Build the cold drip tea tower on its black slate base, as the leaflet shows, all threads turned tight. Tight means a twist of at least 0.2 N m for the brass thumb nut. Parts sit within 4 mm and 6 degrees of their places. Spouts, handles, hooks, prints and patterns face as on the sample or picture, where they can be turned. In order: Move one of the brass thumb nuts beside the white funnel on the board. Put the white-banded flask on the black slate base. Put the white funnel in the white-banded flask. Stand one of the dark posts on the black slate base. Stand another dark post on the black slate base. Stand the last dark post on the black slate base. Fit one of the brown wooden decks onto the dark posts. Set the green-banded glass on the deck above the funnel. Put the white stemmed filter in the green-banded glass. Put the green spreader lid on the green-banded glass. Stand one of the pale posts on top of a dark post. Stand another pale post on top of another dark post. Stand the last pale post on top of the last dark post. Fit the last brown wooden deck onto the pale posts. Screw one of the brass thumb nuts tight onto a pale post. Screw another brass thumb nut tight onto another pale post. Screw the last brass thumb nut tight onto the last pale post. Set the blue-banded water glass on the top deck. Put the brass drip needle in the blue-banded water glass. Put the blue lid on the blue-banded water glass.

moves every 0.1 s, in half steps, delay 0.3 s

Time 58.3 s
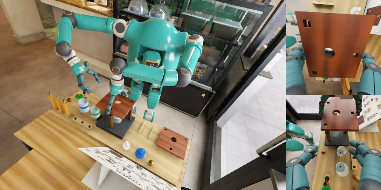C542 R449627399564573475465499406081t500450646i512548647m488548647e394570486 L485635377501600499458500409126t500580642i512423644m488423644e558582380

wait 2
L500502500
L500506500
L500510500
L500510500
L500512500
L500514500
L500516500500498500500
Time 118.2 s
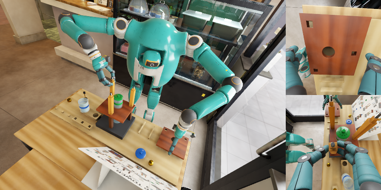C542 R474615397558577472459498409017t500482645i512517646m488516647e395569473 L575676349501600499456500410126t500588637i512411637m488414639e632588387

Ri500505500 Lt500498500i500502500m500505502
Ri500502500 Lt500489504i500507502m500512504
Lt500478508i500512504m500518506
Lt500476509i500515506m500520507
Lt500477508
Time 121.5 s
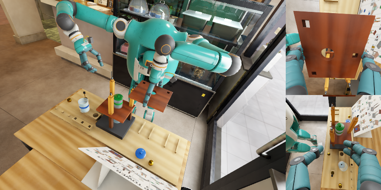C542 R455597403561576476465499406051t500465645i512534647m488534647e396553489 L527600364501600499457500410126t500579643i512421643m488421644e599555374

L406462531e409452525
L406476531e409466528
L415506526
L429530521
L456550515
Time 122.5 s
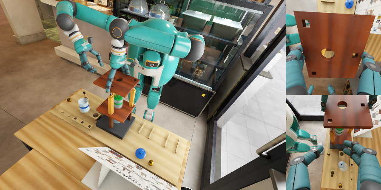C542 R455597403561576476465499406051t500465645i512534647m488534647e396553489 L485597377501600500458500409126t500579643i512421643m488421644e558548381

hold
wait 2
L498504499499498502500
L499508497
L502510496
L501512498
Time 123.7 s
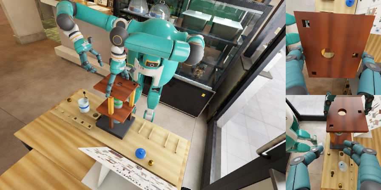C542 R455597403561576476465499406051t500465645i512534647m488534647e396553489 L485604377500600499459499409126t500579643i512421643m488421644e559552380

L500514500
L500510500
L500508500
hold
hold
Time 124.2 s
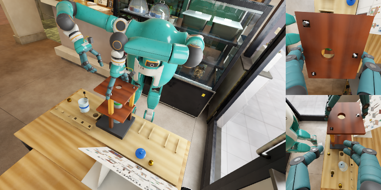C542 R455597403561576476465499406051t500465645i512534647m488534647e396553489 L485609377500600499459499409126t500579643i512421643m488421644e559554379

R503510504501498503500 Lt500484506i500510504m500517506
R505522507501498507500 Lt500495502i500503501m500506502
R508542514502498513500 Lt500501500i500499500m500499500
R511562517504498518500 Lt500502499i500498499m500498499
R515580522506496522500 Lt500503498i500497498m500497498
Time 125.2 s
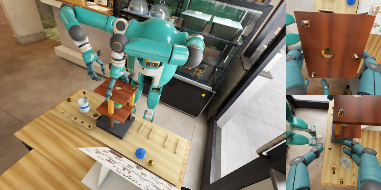C542 R458616409547587482469497405051t500465645i512534647m488534647e395559485 L485609377500600499459499409126t500583641i512418642m488418642e559555379

R509602512508494527500 L510472499500488516500i500500501
R506602506508494527500 L517478498500482525500i500501500
R504598500508494527500 L523482496501480528500
R503594499508494527500 L526484498503480529500i500500499
R500580500506494522500 L526486498504480530500
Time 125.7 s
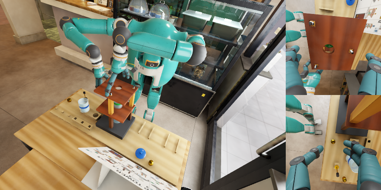C542 R462644415524597491475497403051t500465645i512534647m488534647e395577472 L485602377494600498464496407126t500590636i512411638m488411637e563551378

R500564500505496516500 L527488496504482530500
R500544500503498511500 L529488497507482529500
R502526501 L528490499507482529500
R500512500 L526492498507482529500
R500504500 L523494496510482528500
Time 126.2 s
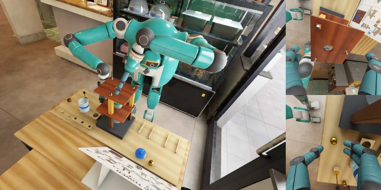C542 R462668415503600499481499402051t500465645i512534647m488534647e402595461 L491598376467594496484490402126t500590636i512412637m488411637e584554374

L520500497511482529500
L517506498510486528500
L510510499507492517500
L503514499503496506500
L498510499
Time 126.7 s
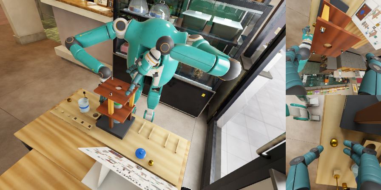C542 R462671415501600499481499402051t500465645i512534647m488534647e403598460 L498596375443582494504496400126t500590636i512411637m488411637e604561374

L500506500
hold
hold
hold
R500510500t500504500i500496500m500496500 Lt500497502i500503502m500504503
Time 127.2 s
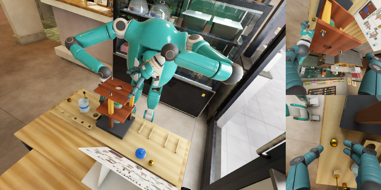C542 R462671415501600499481499402051t500465645i512534647m488534647e403598460 L499598375437577494508499400126t500590636i512411637m488411637e609566375

R501520498i500495500m500495500 Lt500489508i500510508m500512508
R502528501t500504500i500495500e505508496 Li500510507m500512508
R500528500t500504500i500495500m500495500e504508497 Lt500489507i500511507m500512507
R500522500500498500500t500504500i500495500m500495500 Lt500488504i500514505m500513504
R500514500t500504500i500495500m500495500 Lt500489502i500513503m500513502
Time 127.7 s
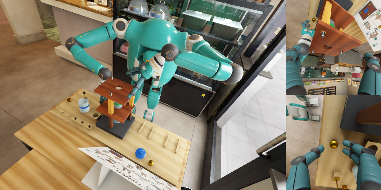C542 R462674415501600499481499402047t500468645i512532647m488532647e404599460 L499599375437577494508499400126t500587638i512414639m488414640e609566375

R500508500t500504500i500495500m500495500 Li500510501m500512500
Rt500504500i500495500m500495500 Lt500498500i500513500m500512500
Rt500504500i500495500m500495500 Lt500499500i500512500m500512500
Rt500504500i500495500m500495500 Lt500494500i500512500m500512500
Rt500504500i500495500m500495500 Lt500490500i500512500m500512500
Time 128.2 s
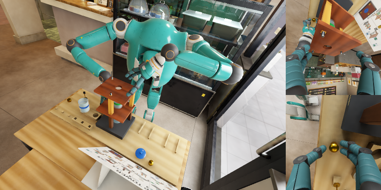C542 R462679415501600499482500402033t500474645i512524647m488524647e404601460 L499599375437577494508499400117t500569645i512433647m488436647e609566375

Rt500504500i500495500m500495500 Lt500489500i500512500m500512500
Rt500504500i500495500m500495500 Lt500490500i500512500m500512500
Rt500504500i500495500m500495500 Lt500491500i500512500m500512500
Rt500499500i500499500m500499500 Lt500491500i500512500m500511500
Rt500504498i500497498m500497498 Lt500490500i500505500m500505500
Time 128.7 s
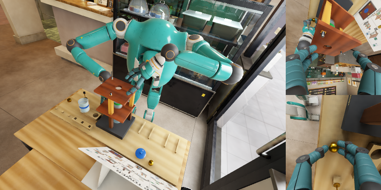C542 R462679415501600499482500402021t500479645i512517647m488518647e404601460 L499599375437577494508499400089t500559646i512452647m488454647e609566375

Rt500510496i500493497m500493497 Lt500489500i500505500m500504500
Rt500514495i500491496m500491496 Lt500489500i500504500
Rt500512496 Lt500490500m500502500
Ri500491497m500491497 Lt500499500i500501500m500502500
Lt500496499i500505499m500505499
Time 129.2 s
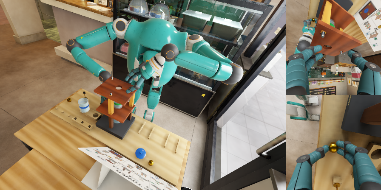C542 R462679415501600499482500402017t500481645i512515646m488516646e404601460 L499599375437577494508499400064t500545646i512463647m488464647e609566375

R500498500 Lt500499500i500501500m500501500
R500490500500498500500 Lt500493499i500504499m500503499
R500478500500492500500 Lt500498500i500499500m500498500
R500458500500482500500 Lt500497500i500501500m500501500
R498442499500470500500 Li500498501m500498501
R499434497500464500500
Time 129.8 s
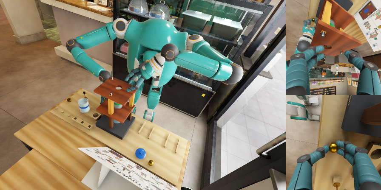C542 R462678415501600499482500402016t500482645i512515646m488515646e404600460 L499599375437577494508499400052t500537645i512468646m488468646e609566375

R501432498501464498500
R500432500500464500500
R500432500500464500500
R500432500502464501500
R501432498502464501500
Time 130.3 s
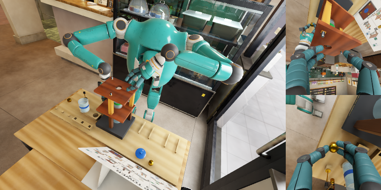C542 R462665415501600499506499400016t500482645i512515646m488515646e401591458 L499599375437577494508499400050t500534645i512467647m488467647e609566375

R501432498500462500500
R500432500500462500500
R500432500500464500500
R501432498501464498500
R500432500503464499500
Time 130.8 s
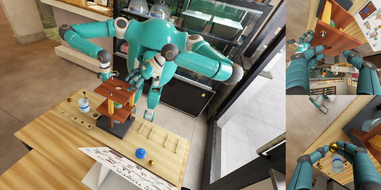C542 R462644415501600499543499410016t500482645i512515646m488515646e399579457 L499599375437577494508499400051t500534645i512467647m488467647e609566375

R500434500500464500500
R501434498500464500500
R502434496500464500500e503462495
R505436491500464500500
R508438489500464500500
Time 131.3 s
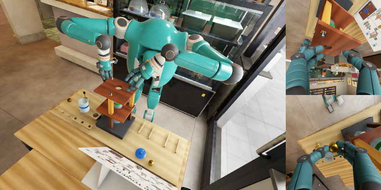C542 R462625415501600499572499431016t500482645i512515646m488515646e399568457 L499599375437577494508499400051t500534645i512467647m488467647e609566375

R514442483500464500500
R518448476500464500500
R523450467500464500500
R527454462502464501500
R528458461500464500500e530474453
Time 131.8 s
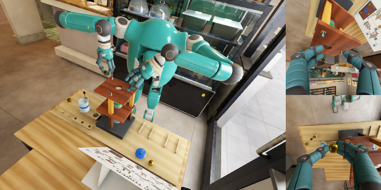C542 R464607412501600499591499460016t500482645i512515646m488515646e401561453 L499599375437577494508499400051t500534645i512467647m488467647e609566375

R528462461500464500500e528464461
R526470464500464500500e527470467
R523484470500464500500e523478474
R517502477498464499500e517488482
R510520485498466499500e508510486
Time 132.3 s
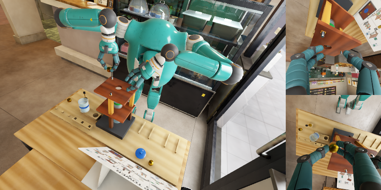C542 R471595403501600500600499493016t500482645i512515646m488515646e408555440 L499599375437577494508499400051t500534645i512467647m488467647e609566375

R505524491498478499500
R502520496498488499500
R500514500500466500500
R499506502499434502500
R500500500499418502500
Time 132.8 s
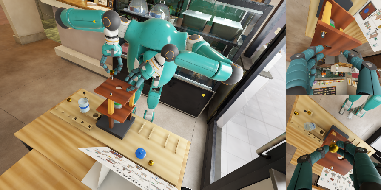C542 R475596397501600500597499523016t500482645i512515646m488515646e412554435 L499599375437577494508499400051t500534645i512467647m488467647e609566375

R500500500500414500500e502506496
R500500500500414500500e500488504
R500500500500414500500
R500498500500414500500e500500500
R500502500500414500500
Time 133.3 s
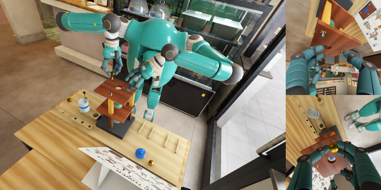C542 R476598397501600499573500568016t500482645i512515646m488515646e412557434 L499599375437577494508499400051t500534645i512467647m488467647e609566375

R500498500500414500500
R500498500500414500500e499490502
R500500500500414500500e497486505
R500500500500418500500
R500500500500446500500
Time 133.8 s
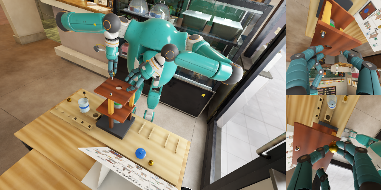C542 R475598397501600500492500600016t500482645i512515646m488515646e412558434 L499599375437577494508499400051t500534645i512467647m488467647e609566375

R500500500500480500500
hold
hold
R500500500500500500500
hold
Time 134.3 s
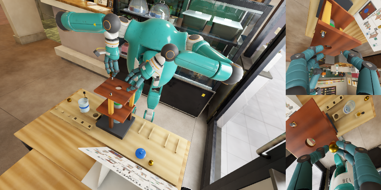C542 R475598397501600500440500580016t500482645i512515646m488515646e412557434 L499599375437577494508499400051t500534645i512467647m488467647e609566375

hold
R500510500505500503500 L500506500
R502518501510498503500 L500514500
R500518500 L500520500499502502500
R500514500502500501500 L500518500
R500510500 L500514500
R500510500 L500512500
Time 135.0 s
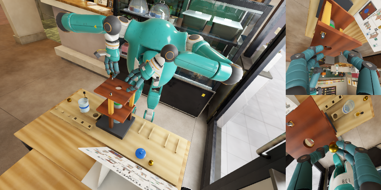C542 R475600397499600502439498580016t500482645i512515646m488515646e413558433 L499599375437577494508499400051t500534645i512467647m488467647e609567375

R500508500 L500510500
R500506500 L500506500
L500506500
R500504500502508501500 Li500499500
R500504500502544501500e498492504
